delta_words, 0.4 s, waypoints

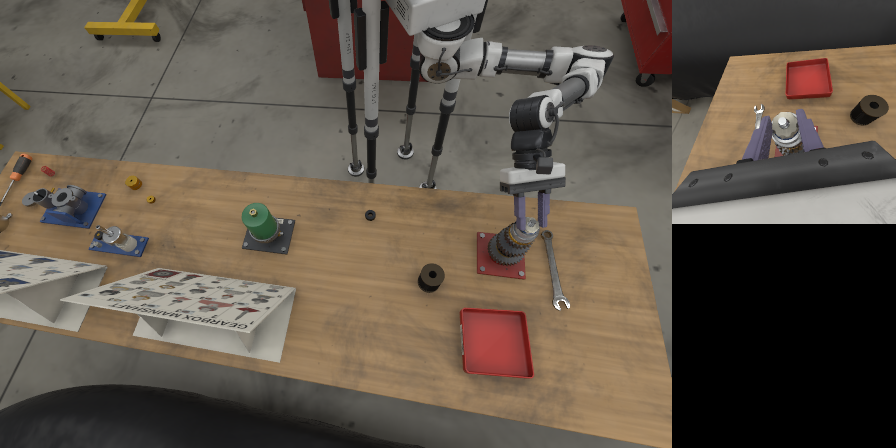R 349 705 310, 8 64 -76, -99 1 -10, 34. Base. Camera 1715, -9 90 42, 99 10 0

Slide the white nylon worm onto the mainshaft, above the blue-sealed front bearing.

R down 3 near 2 tipaway 1 open 16 B500500500
